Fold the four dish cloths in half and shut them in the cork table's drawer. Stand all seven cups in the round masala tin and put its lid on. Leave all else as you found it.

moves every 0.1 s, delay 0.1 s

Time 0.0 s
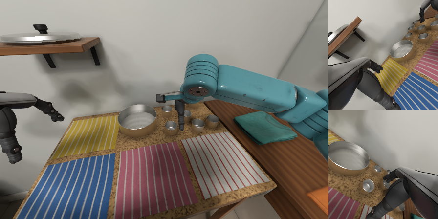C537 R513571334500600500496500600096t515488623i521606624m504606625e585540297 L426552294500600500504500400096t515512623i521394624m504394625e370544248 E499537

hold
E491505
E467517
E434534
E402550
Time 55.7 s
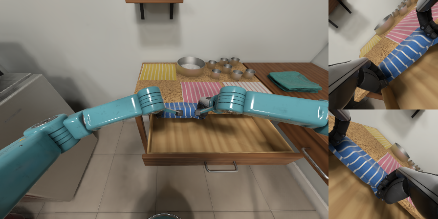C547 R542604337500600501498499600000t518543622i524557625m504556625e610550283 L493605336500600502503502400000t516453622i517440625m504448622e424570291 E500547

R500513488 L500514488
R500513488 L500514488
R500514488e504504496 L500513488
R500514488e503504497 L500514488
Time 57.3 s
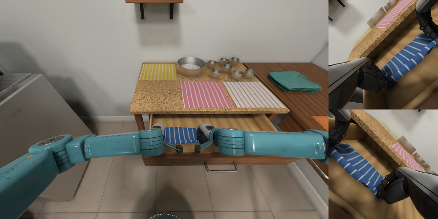C547 R543624317500600501498499600000t518543622i524557625m504556625e614561276 L494624315500600501503501400000t516453622i517440625m504448622e421583282 E500547

R500505487 L500505487
R500505488 L500505488
R500503492 L500503492
hold
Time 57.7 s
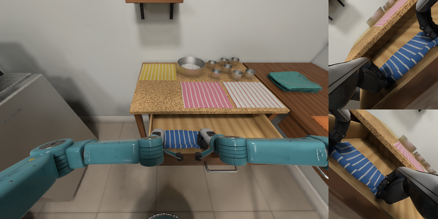C547 R543626311500600501498499600000t518543622i524557625m504556625e614563274 L494626310500600501503501400000t516453622i517440625m504448622e421586280 E500547

hold
hold
Rt501524489i496482492m501492496 Lt502479489i503521492m501503499
Rt499509496i497493496m500500498 Lt501495497i503510496m501496501
Rt498491501i498505500m500508500 Lt498513501i502498499m500488502
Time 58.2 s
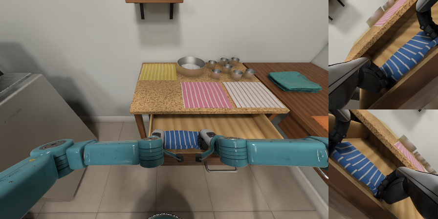C547 R543626311500600501498499600000t517543623i521557625m504556625e615563274 L494626310500600501503501400000t518453622i521440626m504448623e421586280 E500547

Rt498484502i501509501m500510501 Lt497520503i499493500m500486503
Rt498481502i501511501m500510501 Lt497522503i499492500m500487502
Rt499489502i500507501m500505501 Lt499513502i500494501m500494501
Rt500496500i500502500 Lt500504500m500499500
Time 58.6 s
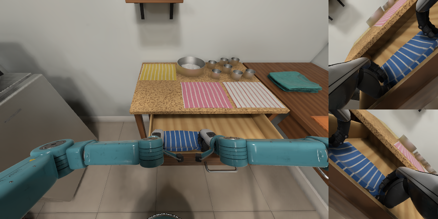C547 R543626311500600501498499600025t515527624i521567626m504567625e615563274 L494626310500600501503501400025t515473624i521433625m504432625e421586280 E500547

Rt500499500 Lt500501500
hold
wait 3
R500497500t500498501 L500497500t500501500m500499500
R500491501e502493502 L500491500
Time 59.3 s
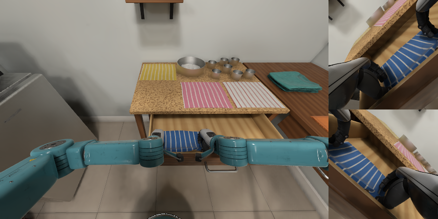C547 R543626311500600501498499600025t515527624i521567626m504567626e615563274 L494626310500600501503501400025t515473624i521433626m504433625e421586280 E500547

R501486501i500501500m500501500e502490503 L500486501t500502500i500499500
R500484502 L500484502t500501500
R500485502 L500484502m500499500
R500485502t500500499 L500485502
